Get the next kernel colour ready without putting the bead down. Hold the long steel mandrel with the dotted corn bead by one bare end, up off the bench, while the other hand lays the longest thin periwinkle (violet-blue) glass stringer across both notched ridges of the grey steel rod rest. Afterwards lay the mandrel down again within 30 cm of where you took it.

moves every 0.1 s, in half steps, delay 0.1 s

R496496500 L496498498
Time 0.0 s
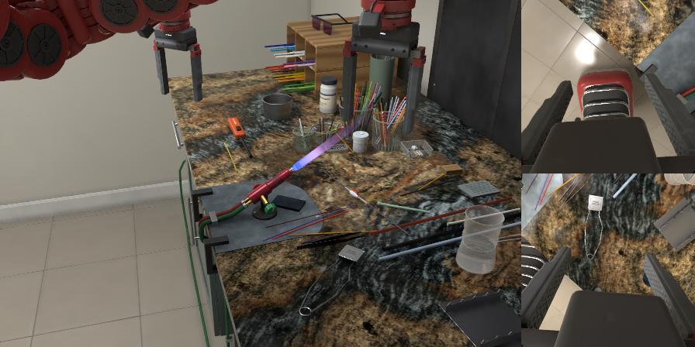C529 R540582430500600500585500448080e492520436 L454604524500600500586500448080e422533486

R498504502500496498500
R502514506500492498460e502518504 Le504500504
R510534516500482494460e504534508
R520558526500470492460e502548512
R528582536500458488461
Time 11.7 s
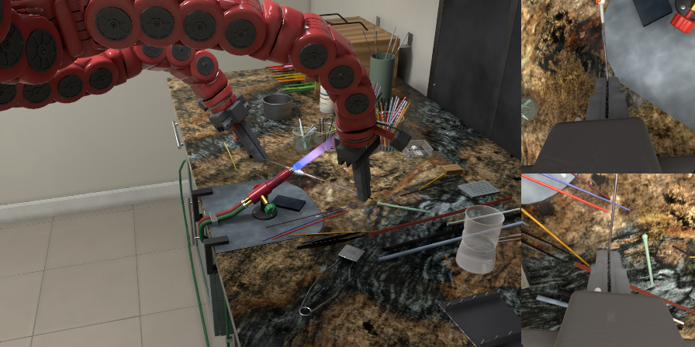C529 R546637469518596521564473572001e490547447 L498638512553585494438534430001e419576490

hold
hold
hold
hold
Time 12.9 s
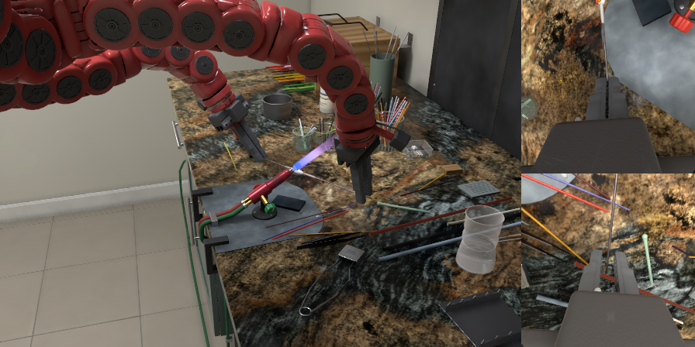C529 R546637469518596521563472572013e489548447 L497637512553585494438534430001e418576490

Re484552506 Le502498502
Re484562500
R498494502e488558496
Re492552490
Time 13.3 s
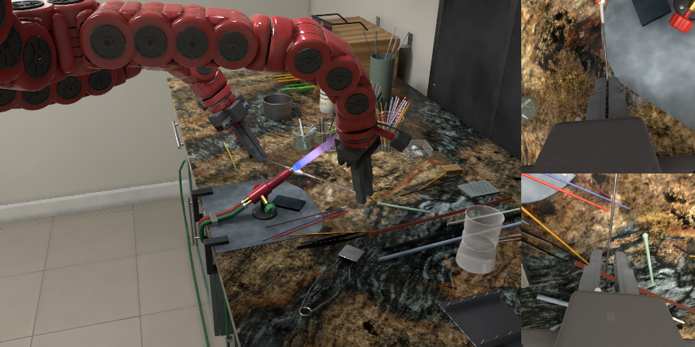C529 R547637469518596521564472572013e487554448 L497637512553585494438534430001e418576490

Re496548486
Re500550480
Re502548476
Re506546472
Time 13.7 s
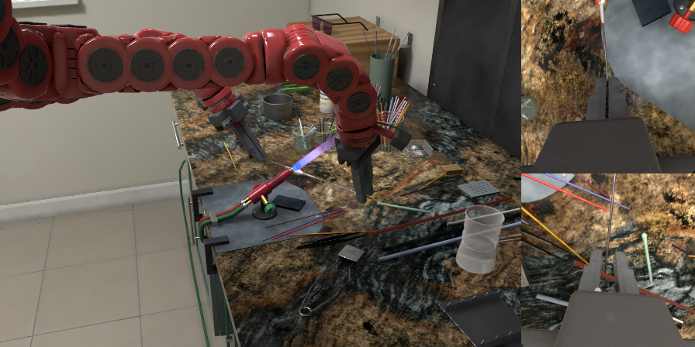C529 R546637469518596521564472572013e485562446 L497637512553585494438534430001e418576490

R496498500e508542470
Re512540468
Re514538468
R494496498
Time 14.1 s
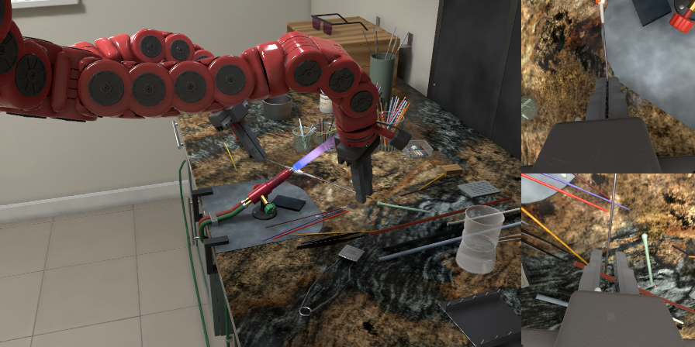C529 R547637469518596520563473572013e486569441 L497637512553585494438534430001e418576490

R492490498
R486484492502508502500e500510478 L496494500498496500500
R478474486504520502500e496510466 L494492504496490502500
R464472478506540506500e494520444 L490488508492478504500
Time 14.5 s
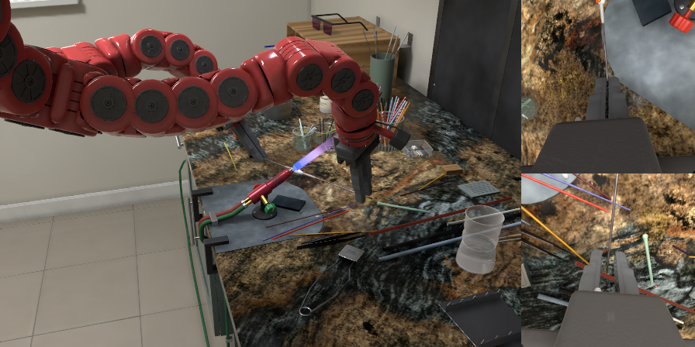C529 R546637469518596520564473572013e486572437 L497637512553585494438534430001e418576490

R446480468506558510500e490530424 L488484512486464508500e520456484
R432486466510572512500e490536416 L484482518480448512500e530432482
R422494462510582516500e488536416 L480478524474436514500e528442488
R418498464512588516500 L478474522474432516500e542406488
